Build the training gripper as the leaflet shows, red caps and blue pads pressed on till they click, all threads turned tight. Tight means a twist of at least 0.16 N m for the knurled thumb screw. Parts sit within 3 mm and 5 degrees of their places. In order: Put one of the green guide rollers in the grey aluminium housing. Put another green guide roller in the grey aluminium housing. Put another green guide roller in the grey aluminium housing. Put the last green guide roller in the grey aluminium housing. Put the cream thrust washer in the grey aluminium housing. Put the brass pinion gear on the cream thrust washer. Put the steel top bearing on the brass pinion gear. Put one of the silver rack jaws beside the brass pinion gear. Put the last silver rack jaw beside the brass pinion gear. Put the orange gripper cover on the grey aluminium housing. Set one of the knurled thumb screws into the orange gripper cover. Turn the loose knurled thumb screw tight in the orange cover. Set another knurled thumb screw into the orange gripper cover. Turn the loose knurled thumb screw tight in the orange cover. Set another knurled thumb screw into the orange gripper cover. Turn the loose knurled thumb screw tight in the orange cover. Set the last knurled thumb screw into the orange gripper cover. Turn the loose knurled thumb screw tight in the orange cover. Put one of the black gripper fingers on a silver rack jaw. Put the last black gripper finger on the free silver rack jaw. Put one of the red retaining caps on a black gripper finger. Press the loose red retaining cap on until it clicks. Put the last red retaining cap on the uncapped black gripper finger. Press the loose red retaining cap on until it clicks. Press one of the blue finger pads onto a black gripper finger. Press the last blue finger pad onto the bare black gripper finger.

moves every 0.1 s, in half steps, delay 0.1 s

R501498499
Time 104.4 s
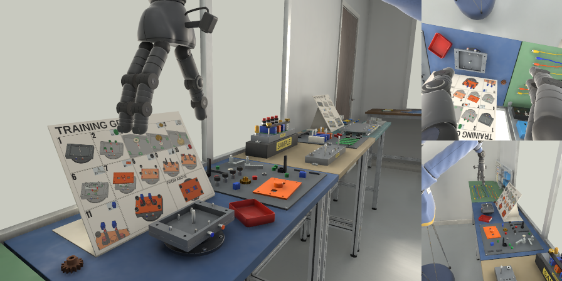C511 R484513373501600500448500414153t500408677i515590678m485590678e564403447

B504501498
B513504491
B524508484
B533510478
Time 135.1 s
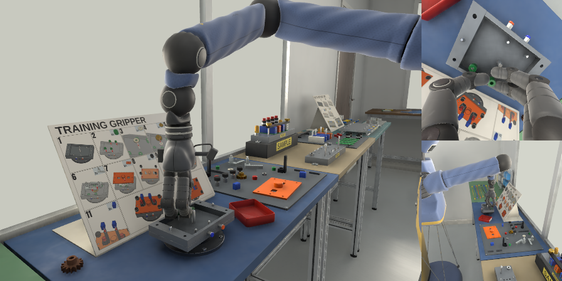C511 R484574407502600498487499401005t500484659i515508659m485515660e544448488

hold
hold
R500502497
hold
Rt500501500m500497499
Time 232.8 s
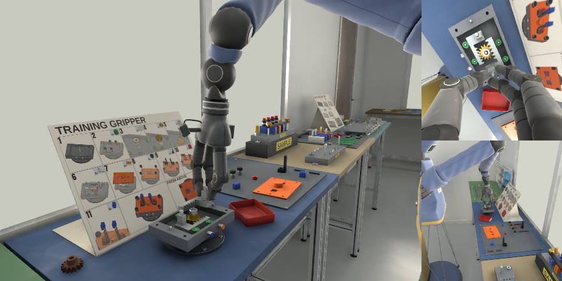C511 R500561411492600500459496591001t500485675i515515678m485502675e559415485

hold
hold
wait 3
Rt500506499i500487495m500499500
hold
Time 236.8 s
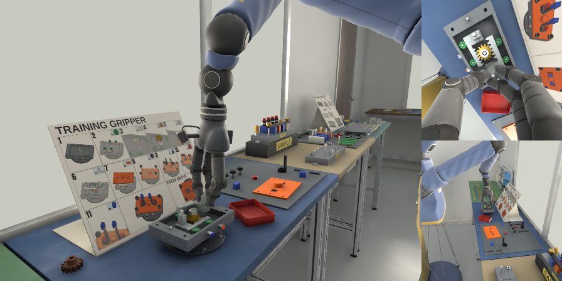C511 R499563411493600500460497592000t500485677i515515678m485500674e558416484

hold
hold
R500496497
hold
hold
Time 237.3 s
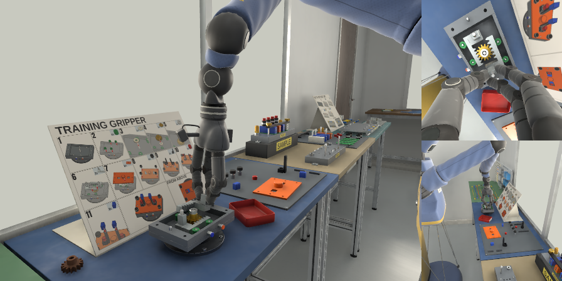C511 R499563411493600500460497592000t500485677i515515678m485500674e558416484

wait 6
R499498494506500492500
R496498492513498487500
R493498489515498487500
R496498492514498488500
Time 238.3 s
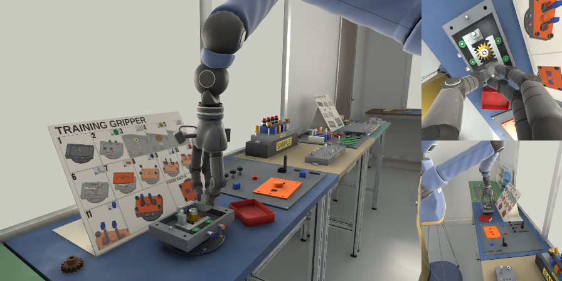C511 R499563411499600506459494591000t500485677i515515678m485500674e553414476

R498498496509498492500
hold
hold
hold
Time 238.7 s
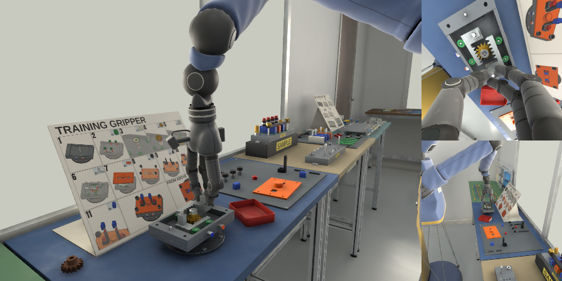C511 R498563411504599511458492590000t500485677i515515678m485500674e551414471

R501500496
hold
hold
hold
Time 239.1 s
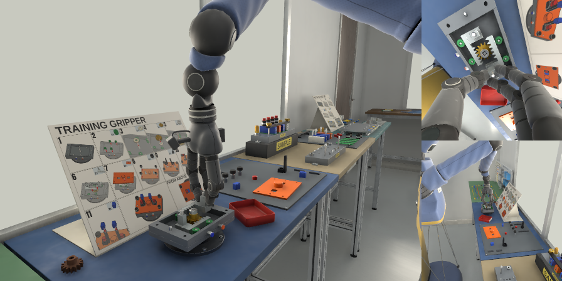C511 R498563410504599511458492590000t500485677i515515678m485500674e550414471

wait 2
R500502497
R500504497
R500506497
R500506497
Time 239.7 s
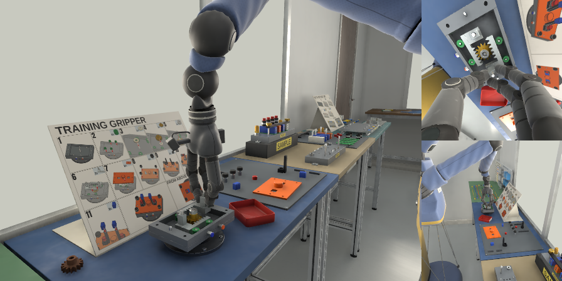C511 R498564410504599511458492590000t500485677i515515678m485500674e550415471

R501506496
R502506497
R501508498
R500508497
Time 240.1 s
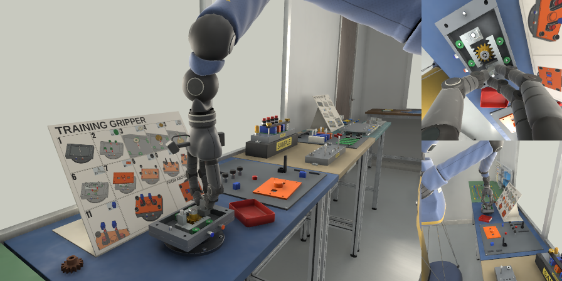C511 R498566410504599511458492590000t500485677i515515678m485500674e549416471

R500508497
hold
hold
hold
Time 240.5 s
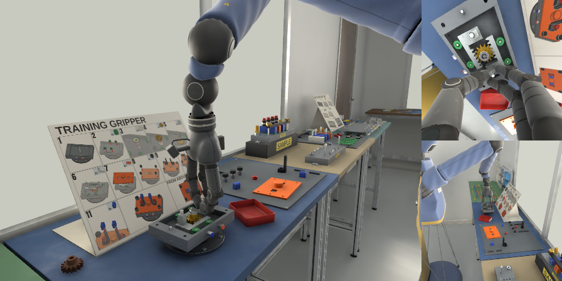C511 R498568410504599511458492590000t500485677i515515678m485500674e548417471

R502498501
R505498504
hold
R501498498
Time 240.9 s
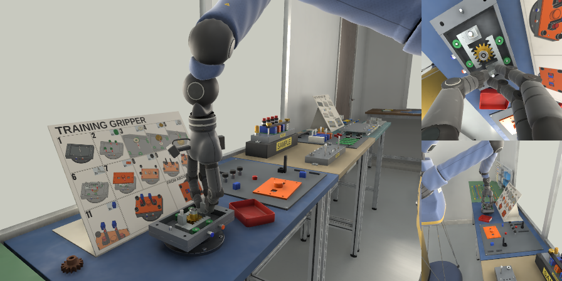C511 R499568411504599511458492590000t500485677i515515678m485500674e549417472

hold
hold
hold
R503498500
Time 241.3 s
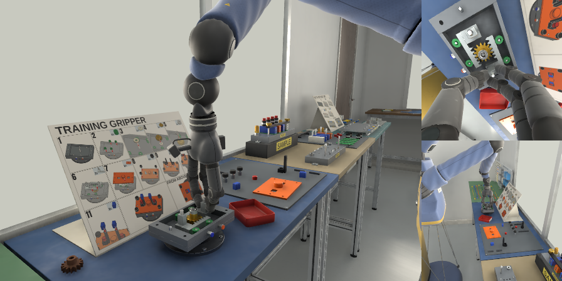C511 R499568411504599511458492590000t500485677i515515678m485500674e549417472

R504498501
hold
R501498498
hold
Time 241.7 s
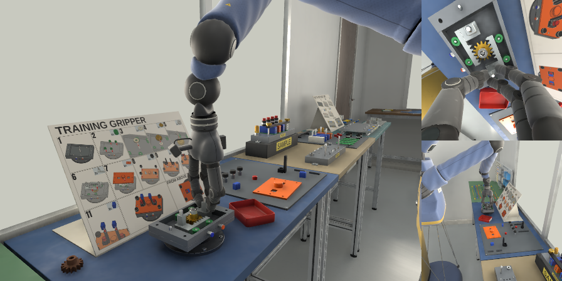C511 R499568412504599511458492590000t500485677i515515678m485500674e549417472

hold
R498498496
R496498495
hold
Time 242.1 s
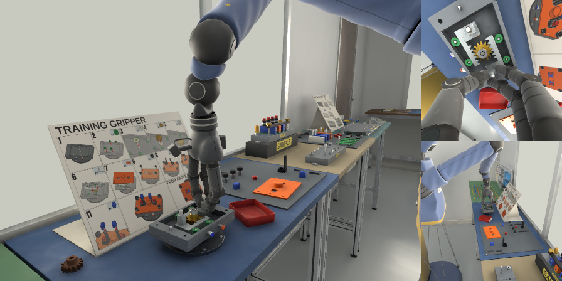C511 R499568412504599511458492590000t500485677i515515678m485500674e549417472

Rt500507497i500491497
Rt500502499i500497499
Rt500499500i500501500m500501500
Rt500498500i500502500m500503500
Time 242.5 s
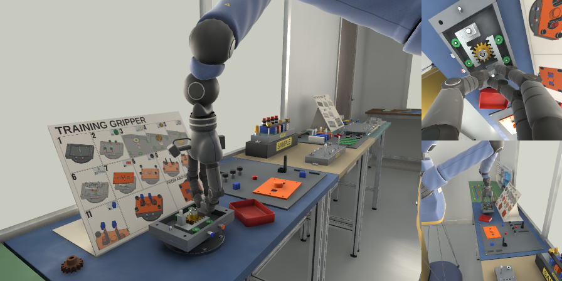C511 R499568411504599511458492590002t500484677i515516678m485500674e549417472

Rt500497500i500503500m500504501
R500498497500502500500t500496500i500504500m500505501
Rt500494500i500505500m500513502
Rt500497500i500503500m500514503
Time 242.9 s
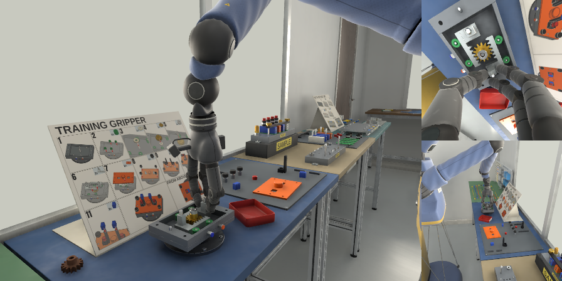C511 R499568411504599511459492591011t500480677i515520678m485506675e549417472

Ri500500499
Ri500498500m500507502
R502496497m500505501
R501488498i500499500m500505501
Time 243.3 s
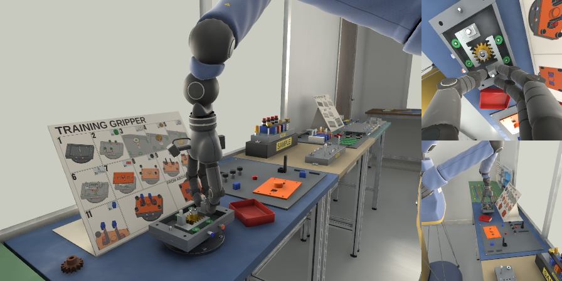C511 R499567411504599511459492591018t500478677i515520678m485517677e549417472

R501480498t500497500i500503500m500508501
R504474501500506500500t500489500i500512500m500513501
R511474509500514500500m500512500
R524486528499530502500m500508500e526498535
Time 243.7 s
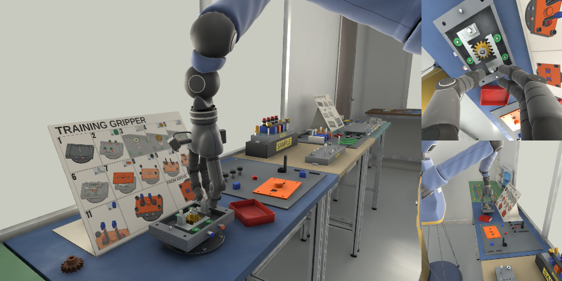C511 R500563412505599511463492593035t500470677i515528678m485528679e552414474

R537500544499548502500
R550506556499562502500
R554506564499570502500
R560508566499572502500
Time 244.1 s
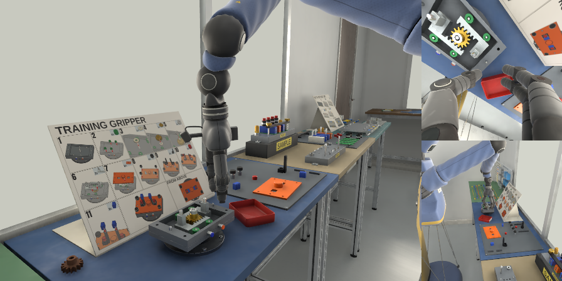C511 R509564424507600507506493600042t500467677i515531678m485531678e561418490

R560508566499574502500e564528587
R558506565500574503500e567522580
R558506565502574501500e571524578
R558508565500572500500e575526576
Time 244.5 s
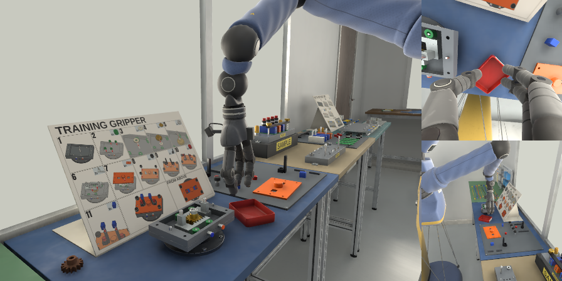C511 R523566439507600503558494581042t500467677i515531678m485531678e576422508

R557508564499572502500e582526571
R557506564502572501500
R560508566502572501500
R558506565503572502500
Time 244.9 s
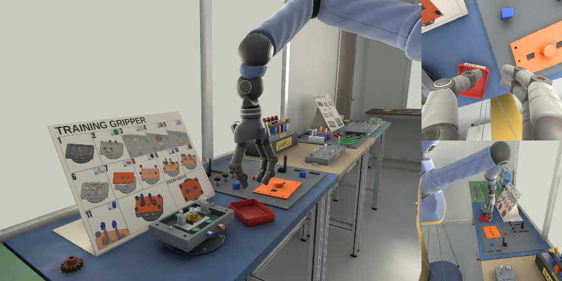C511 R535568454506600499592495539042t500467677i515531678m485531678e595428523

R559506564504574501500e591524555
R558506565503574500500e593520547
R557508564503572500500e595520543
R555506560503568500500e592524538
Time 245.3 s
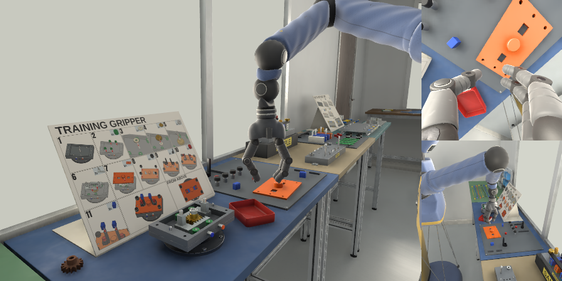C511 R548570469504600498599496485042t500467677i515531678m485531678e616432534

R550506554503562500500e584524532
R538504542503550500500e566520523
R528504532503536500500e548518517
R515508517503520500500e524514511
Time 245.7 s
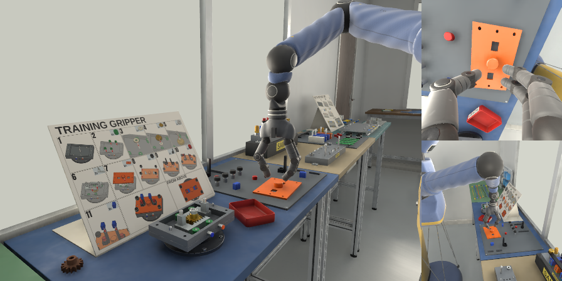C511 R556571479502600498586497449042t500467677i515531678m485531678e631436539

R506512505
R501510498
hold
hold
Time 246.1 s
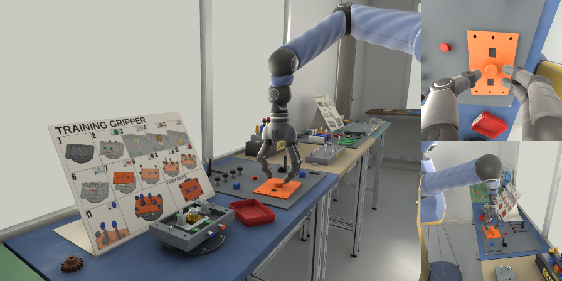C511 R557574480503600498584497446042t500467677i515531678m485531678e631438540

R501498496
hold
R500498497
hold
hold
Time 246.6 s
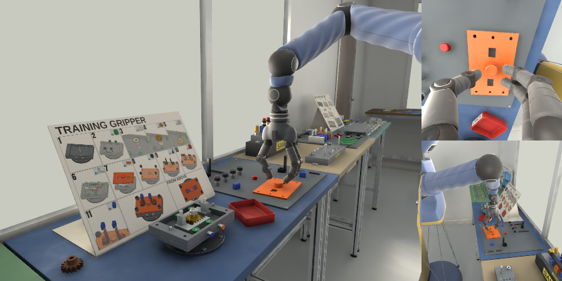C511 R557574480503600498584497446042t500467677i515531678m485531678e631438540

hold
R498504499e504516505
R499510502500500497500e501532511
R500516500e500540513
R501520498500500500500e503538512
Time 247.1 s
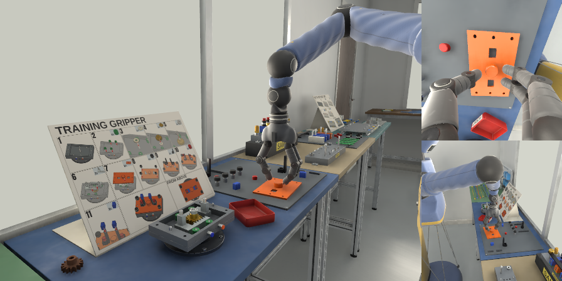C511 R557576480504600498584496446042t500467677i515531678m485531678e630443541

R501516496e505528509
R501508496
R500502497
hold
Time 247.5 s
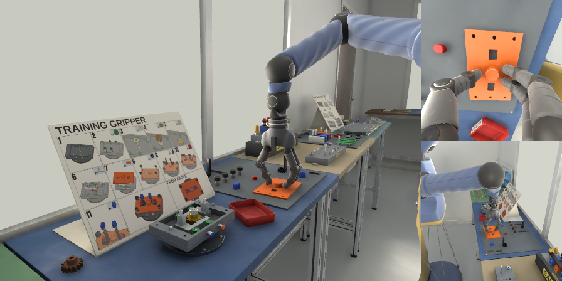C511 R557579480503600498584496446041t500468677i515531678m485531678e630446542

Rt500499500
Rt500505500i500495500m500495500
Ri500494500m500494500
Rt500505500
Rt500506500i500494500m500494500
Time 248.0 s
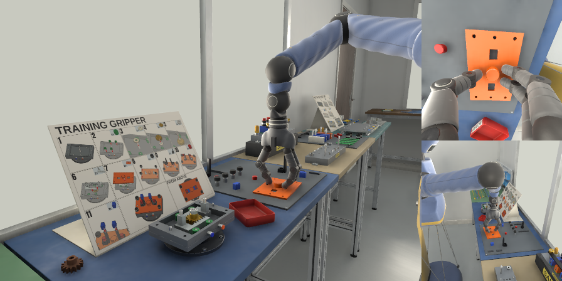C511 R557579480503600498584497446034t500471677i515527678m485527678e630446542

Rt500505500i500494500m500494500
Rt500505500i500494500m500494500
Rt500505500i500494500m500494500
Rt500505500i500499500m500494500
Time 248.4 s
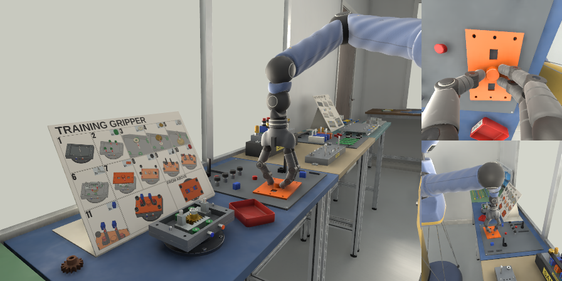C511 R557579480503600498584497446023t500476677i515522679m485521678e630446542

Rt500504499i500496499m500497499
Rt500511496i500491497m500492497
Rt500518492i500485494m500486494
Rt500520491i500483493m500484493
Rt500520492i500483494m500484494
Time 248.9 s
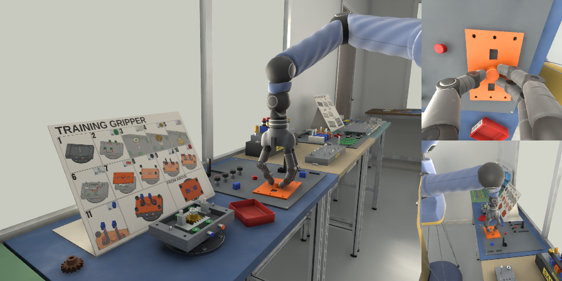C511 R557579480503600498584496446018t500478676i515519678m485519678e630446542

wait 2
R502490497
R501478498
R500460497
R498444496
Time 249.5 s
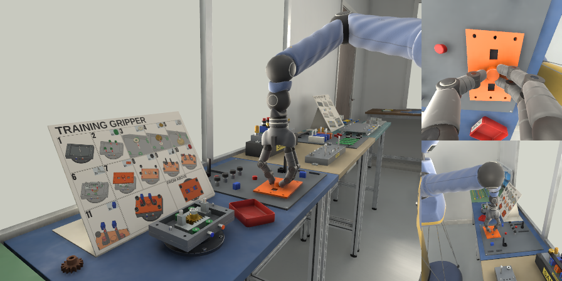C511 R557576480503600498584496446018t500479676i515519678m485518678e632444542

R493432489e513462490
R483428479e498458486
R466446459e465464480
R451470439500502500500e433474476
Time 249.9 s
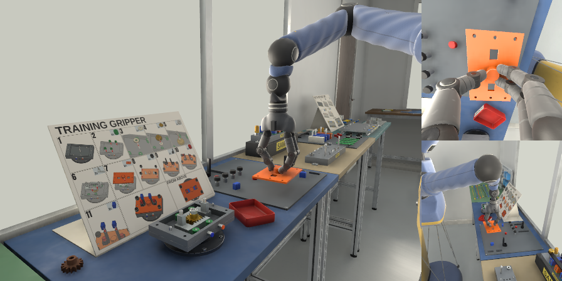C511 R554563477503600498584497446018t500479676i515519678m485518678e629435538

R438482427e410480469
R433484420500502500500e403486465
R434488419498502499500e404494464
R432488417500504500500e405492459
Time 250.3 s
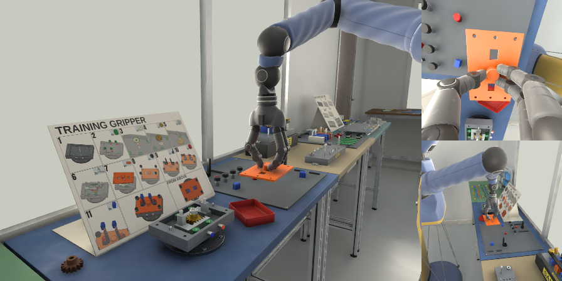C511 R541559462503600498583496445018t500479676i515519678m485518678e608430530

R431486419e409492455
R432486417499502502500e414494454
R432486417e417498451
R431488416499502502500e416498445
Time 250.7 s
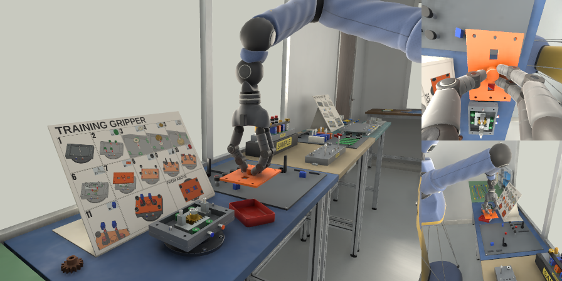C511 R526557445504600498582496443018t500479676i515519678m485518678e587428519

R432488417e422500444
R432488417500502500500e424502444
R431486419499504502500e426502438
R431486419e431500436
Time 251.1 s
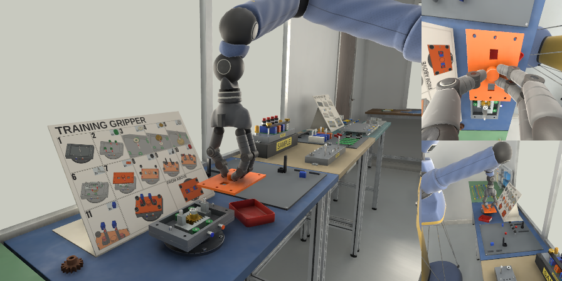C511 R511555427504600498581496442018t500479676i515519678m485518678e569427504

R434488419499502502500
R436488420
R441490429500502500500
R451492442
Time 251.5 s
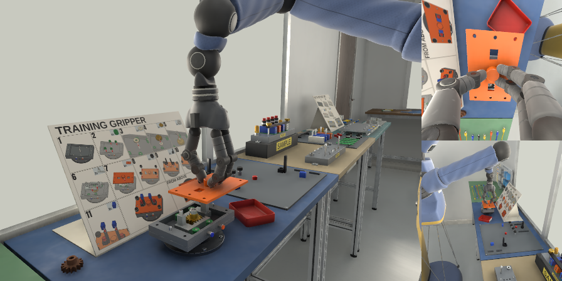C511 R496553411504600498580496441018t500479676i515519678m485518678e555428490

R468504460500502503500e470508467
R483516477e481512483
R493520489e486516495
R498516496e492516501
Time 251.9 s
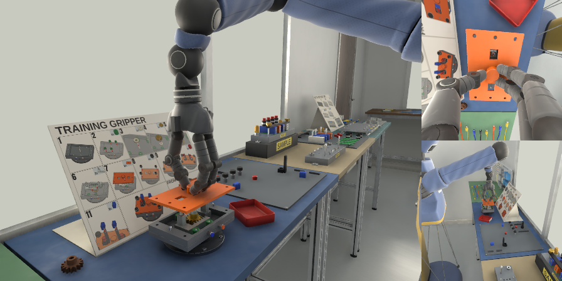C511 R490555403503600498580496440018t500479676i515519678m485518678e550429485

R501510498e496512502
Re499510504
hold
hold
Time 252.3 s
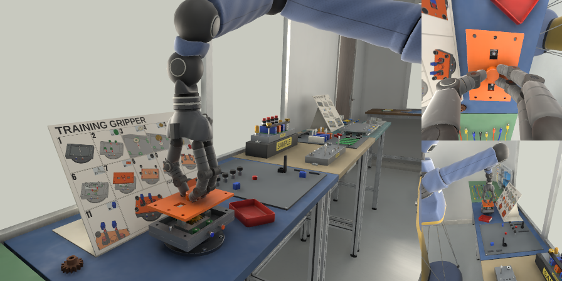C511 R490557403503600498580496440018t500479676i515519678m485518678e549431485

R500498497
hold
hold
R501498496
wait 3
R502500497501498498500
R502504497
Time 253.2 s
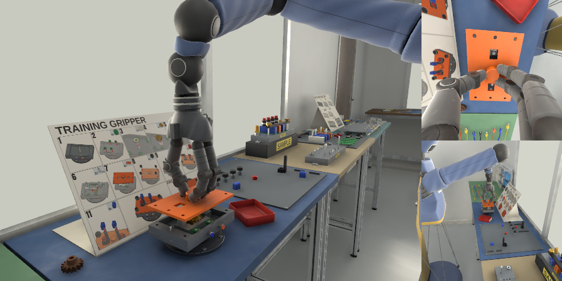C511 R490558403503600498580496440018t500479676i515519678m485518678e549431485

R502506497501498498500
R502508497
R500508497
R500508497
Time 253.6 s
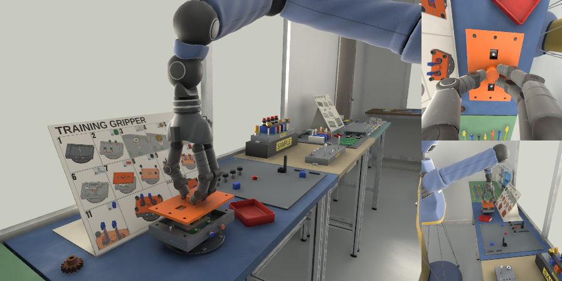C511 R490560403504600499580496441018t500479676i515519678m485518678e548432484

R500508497
R502508497
R502508497
R501508498
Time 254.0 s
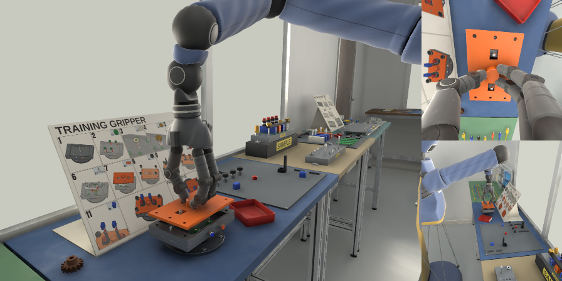C511 R490562403504600499580496441018t500479676i515519678m485518678e547434484

R500510497
R500514497
R501516496
R501514496e496508499
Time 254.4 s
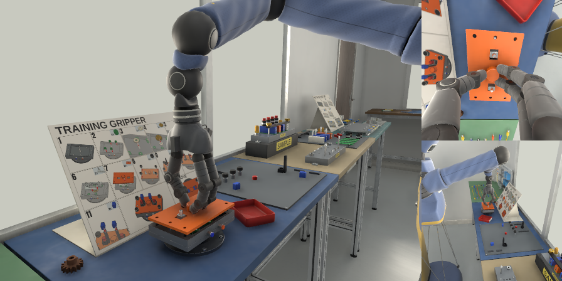C511 R490565403504600499580496441018t500479676i515519678m485518678e546436484

R501506498
hold
hold
Rt500515495i500487495m500488496
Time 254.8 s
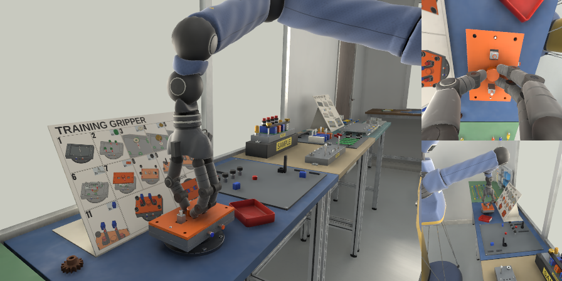C511 R490567403504600499580496441019t500478677i515520678m485519678e546436484

Rt500505499i500496499m500496499
Rt500499500i500501500m500501500
Rt500498500i500502500m500502500
R500500497t500497500i500503500m500503500
Rt500496500i500504500m500504500
Rt500492500i500508499m500509499
Rt500491500
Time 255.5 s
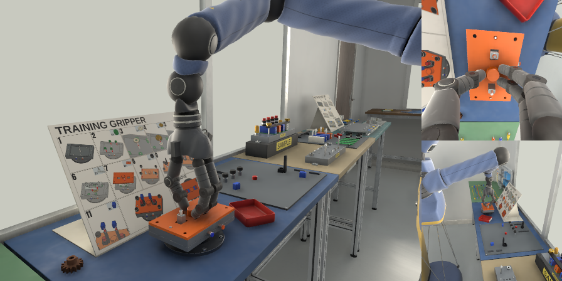C511 R490567403504600499580496441028t500474676i515525678m485524678e546436484

Rt500491500i500504500m500505500
Rt500493500i500501500
R501498498
R501488498
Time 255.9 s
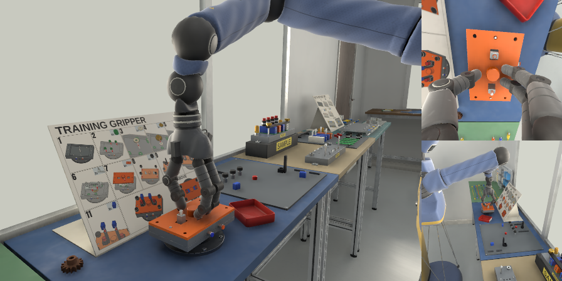C511 R490567403504600499580496441041t500465676i515529678m485529678e546436484

R501476498t500500501
R501458498t500504501
R504448501t500503500i500496500m500495500
R512458517500496500500t500506500i500495500
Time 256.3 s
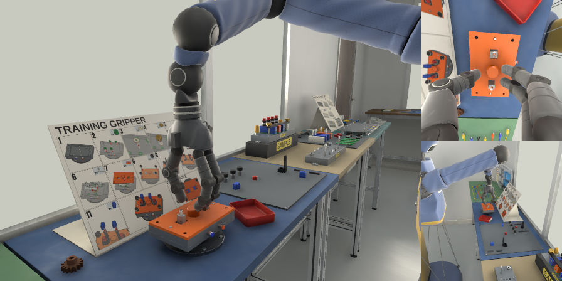C511 R491559404504600499580496441039t500467677i515528678m485528678e549432485

R521476539500494500500t500506500m500495500
R532494563500490500500i500497500m500497500e543490549
R540506582500488500500t500505500e555492560
R546512591500486500500t500504499i500496499m500496499e561500568
